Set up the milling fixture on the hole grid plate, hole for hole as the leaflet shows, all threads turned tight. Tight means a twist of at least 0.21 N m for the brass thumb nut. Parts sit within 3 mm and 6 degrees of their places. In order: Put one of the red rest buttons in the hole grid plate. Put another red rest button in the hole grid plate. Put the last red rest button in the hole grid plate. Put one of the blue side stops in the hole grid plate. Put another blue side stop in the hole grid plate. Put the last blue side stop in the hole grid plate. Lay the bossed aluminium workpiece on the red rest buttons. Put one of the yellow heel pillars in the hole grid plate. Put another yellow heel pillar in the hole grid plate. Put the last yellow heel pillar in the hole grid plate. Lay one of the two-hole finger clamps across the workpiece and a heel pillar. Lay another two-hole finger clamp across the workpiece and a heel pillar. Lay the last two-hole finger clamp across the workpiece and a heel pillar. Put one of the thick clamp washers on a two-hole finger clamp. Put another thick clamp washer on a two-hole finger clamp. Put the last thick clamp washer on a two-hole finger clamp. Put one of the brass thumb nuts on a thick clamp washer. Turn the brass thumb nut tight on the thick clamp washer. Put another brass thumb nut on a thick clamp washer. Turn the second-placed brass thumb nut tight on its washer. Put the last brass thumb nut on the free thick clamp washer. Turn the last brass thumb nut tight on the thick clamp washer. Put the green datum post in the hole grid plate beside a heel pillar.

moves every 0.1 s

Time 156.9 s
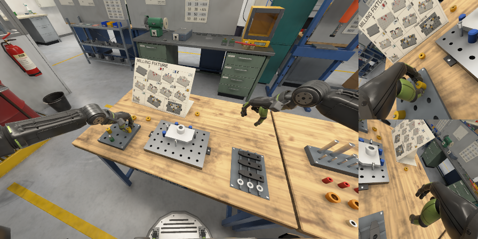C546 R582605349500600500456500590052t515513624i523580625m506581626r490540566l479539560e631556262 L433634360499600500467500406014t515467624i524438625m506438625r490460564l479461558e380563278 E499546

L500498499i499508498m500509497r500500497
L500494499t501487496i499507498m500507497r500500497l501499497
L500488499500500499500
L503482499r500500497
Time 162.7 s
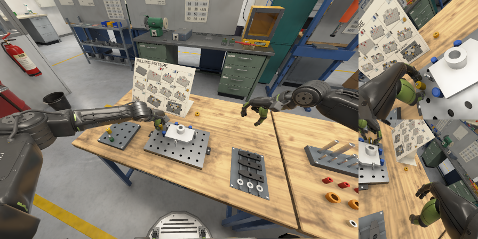C546 R582605349500600500456500590052t515513624i523580625m506581626r490540566l479539560e631556261 L477633363501600501467501406030t515476624i524431625m506430625r490460561l479461555e403567300 E499546

R504498503 L499493499m500501500r500500503l500500502
R513498510 L499484499499500501500t500499500r500500502l500499503
R522499516 L498478500r500500502
R529499521 L495477501r500500502l500500503
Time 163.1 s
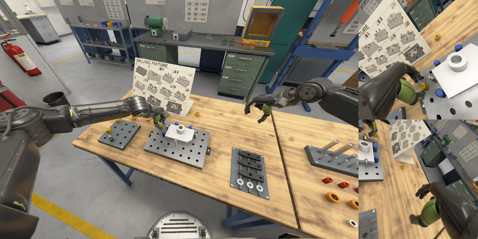C546 R590605355499600500456500590052t515513624i523580625m506581626r490540566l479539560e631556263 L476626364500600500467500406029t515475624i524431625m506431625r490460564l478460558e403564301 E499546

R528499520 L484479503r500500502
R521498515 L469483505r500500502e482488488
R513498509e497497508 L456489507e478490484
R507498505 L450493508e478494482
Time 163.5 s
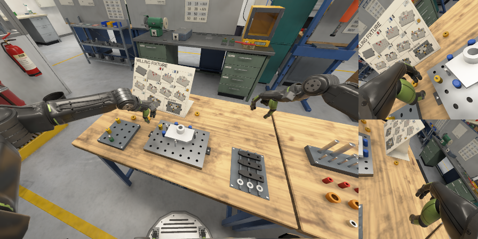C546 R598605361499600500456500590052t515513624i523580625m506581626r490540566l479539560e629556266 L462620367500600500466500406029t515475624i524431625m506431625r490460566l478461559e395560296 E499546

R503497503 L447495510
L446498510
L446498510
L447499510
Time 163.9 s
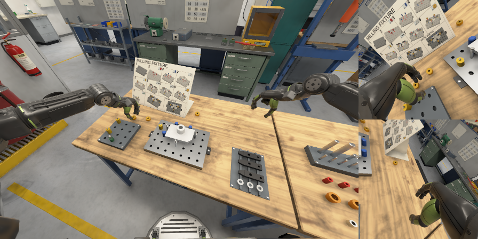C546 R599605362500600500456500590052t515513624i523580625m506581626r490540566l479539560e629556267 L438619372500600500467500406029t515475624i524431625m506431625r490460566l478461559e387559287 E499546

L447500509e491501490
L448502509e493502491
L453506508e496504495
L463511507
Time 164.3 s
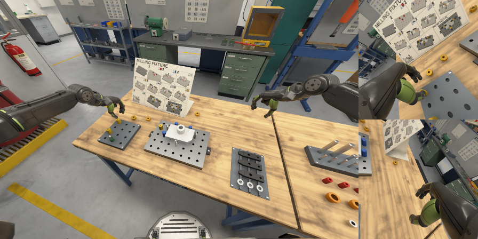C546 R599605362500600500456500590052t515513624i523580625m506581626r490540566l479539560e629556267 L417622376500600500467500406029t515475624i524431625m506431625r490460566l478461559e384560283 E499546

R500499499 L475514504
L489517501
L497519499
L500517499
